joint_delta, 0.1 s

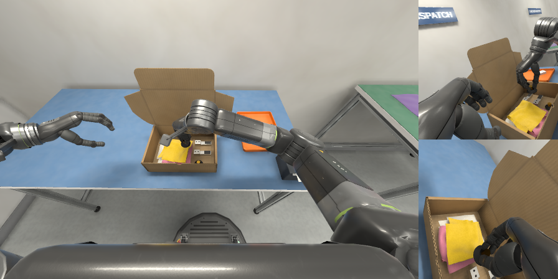R joints 64 11 -69 109 40 -85 44, 403 98 936, 0 -1 -100, 76 65 -1, 8, tips 14 37 124, 21 59 126, 4 59 125, -13 53 122, -27 55 110. L joints 76 102 -87 113 -20 40 117, 364 342 1021, 16 -56 -81, -74 47 -48, 44, tips 15 -17 124, 21 -76 125, 4 -76 125, -13 -76 122, -28 -78 110. Torso joints 298. Base. Head 0 52. Camera 84 3 1380, 59 0 -81, 0 -100 0

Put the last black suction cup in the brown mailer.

R503436472440472514517492t502517494i499488496m500495498r500500500l500500500 L500500500500500499500499t500500500r501499499l500500500 B500500500
